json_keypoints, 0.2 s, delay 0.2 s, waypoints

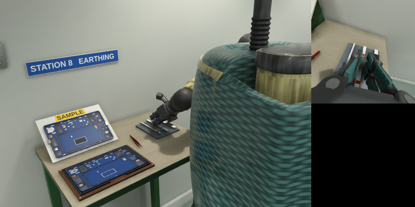R 561 104 851, 75 25 -62, 32 -95 0, 15. Camera -479 442 1337, 89 -29 -35, -32 -95 -4
{"arm": {"points": [471.6, 74.0, 924.9, 555.7, 120.4, 850.9, 566.7, 87.5, 850.9]}}

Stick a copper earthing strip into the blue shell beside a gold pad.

{"arm": {"points": [471.4, 74.2, 928.5, 556.4, 118.7, 854.8, 566.1, 89.4, 854.8]}}
